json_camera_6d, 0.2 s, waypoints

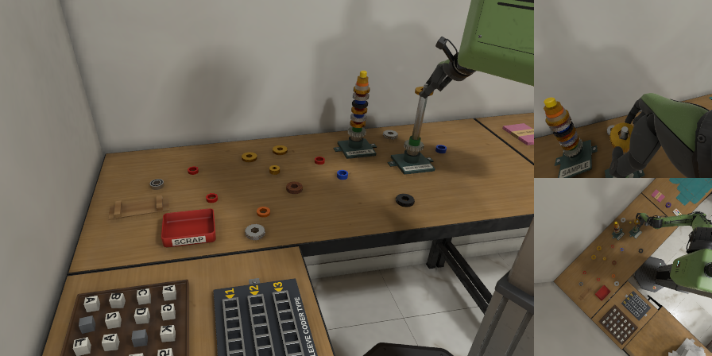R 443 -244 1184, -45 59 67, 43 -51 74, 29, tips 17 17 112, 16 76 111, 6 45 63, -10 43 56. Base. Camera 704, -2 -83 -56
{"arm": {"position": [0.443, -0.244, 1.184], "rotation": [-0.779, -0.627, 0.021, 0.432, -0.512, 0.742], "gripper": 0.029, "thumb": [0.017, 0.017, 0.112], "index": [0.016, 0.076, 0.111], "middle": [0.006, 0.045, 0.063], "ring": [-0.010, 0.043, 0.056]}, "base": [0.000, 0.000, 0.000]}

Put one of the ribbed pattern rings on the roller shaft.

{"arm": {"position": [0.443, -0.220, 1.199], "rotation": [-0.779, -0.627, 0.021, 0.434, -0.514, 0.740], "gripper": 0.014, "thumb": [0.018, 0.025, 0.110], "index": [0.017, 0.069, 0.110], "middle": [0.006, 0.045, 0.063], "ring": [-0.010, 0.043, 0.056]}, "base": [0.000, 0.000, 0.000]}
